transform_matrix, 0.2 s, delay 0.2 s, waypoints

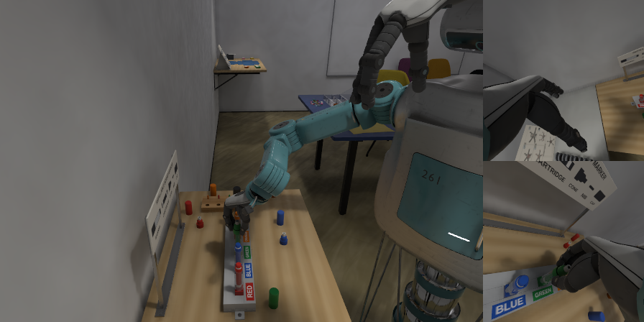R 476 -351 920, 0 1 -100, 23 -97 -1, 20, tips 15 29 124, 23 64 125, 7 64 125. L 472 27 1383, 0 0 -100, -100 0 0, 96, tips 15 12 123, 21 -106 124, 4 -106 125. Base. Camera 834 252 1465, -47 -77 -43, -85 53 -1
right matrix: 0.973 0.230 0.003 0.476 0.230 -0.973 0.006 -0.351 0.004 -0.005 -1.000 0.920; gripper: 0.020; thumb: 0.015 0.029 0.124; index: 0.023 0.064 0.125; middle: 0.007 0.064 0.125
left matrix: -0.001 -1.000 -0.001 0.472 -1.000 0.001 0.000 0.027 0.000 0.001 -1.000 1.383; gripper: 0.096; thumb: 0.015 0.012 0.123; index: 0.021 -0.106 0.124; middle: 0.004 -0.106 0.125
base: 0.000 0.000 0.000

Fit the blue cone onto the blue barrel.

right matrix: 0.646 0.764 -0.001 0.478 0.764 -0.646 0.007 -0.353 0.004 -0.005 -1.000 0.920; gripper: 0.033; thumb: 0.015 0.021 0.125; index: 0.024 0.070 0.125; middle: 0.007 0.070 0.125
left matrix: 0.001 -1.000 0.000 0.472 -1.000 -0.001 -0.001 0.027 0.001 0.000 -1.000 1.383
